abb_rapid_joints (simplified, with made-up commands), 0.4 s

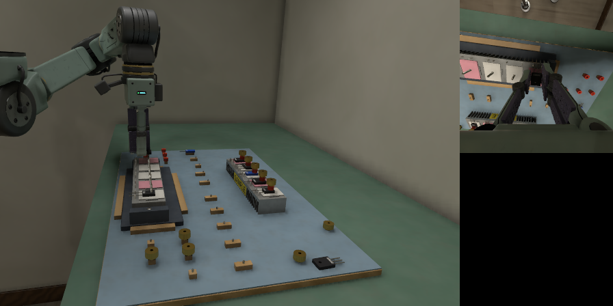R joints -47 104 62 138 59 97 98, 473 -126 89, -1 0 -100, 25 97 0, 20. Torso joints 570. Base. Camera 214 -783 292, 58 76 -29, 80 -60 5
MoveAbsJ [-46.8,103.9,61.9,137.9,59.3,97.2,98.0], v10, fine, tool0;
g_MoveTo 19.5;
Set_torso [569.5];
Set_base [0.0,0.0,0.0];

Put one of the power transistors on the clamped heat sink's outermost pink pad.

MoveAbsJ [-46.9,103.3,63.0,138.7,60.5,96.6,97.8], v30, fine, tool0;
g_MoveTo 14.1;
Set_base [-0.2,0.1,0.0];
